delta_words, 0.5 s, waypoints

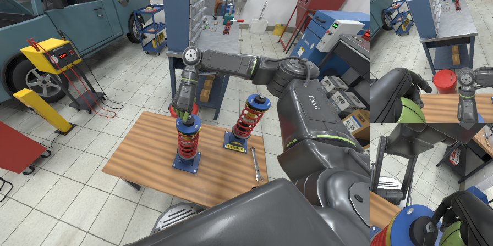R 12 390 348, 1 100 0, -33 0 -94, 6, tips 18 31 106, 18 62 108, 7 44 69, -10 40 61, -21 40 55. L -96 20 293, 37 93 5, 14 0 -99, 44, tips 15 -6 124, 15 -87 126, 6 -43 74, -10 -40 66, -22 -39 60. Base. Camera 1423, 0 77 64, 100 0 0

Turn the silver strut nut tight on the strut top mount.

R right 3 down 1 away 2 cw 60 close 6t500506498i501492497m500500496r500501497l500501497 L right 2 tipaway 0 open 1t499500500i500500500m500500500r500500499l500500500 B500500500
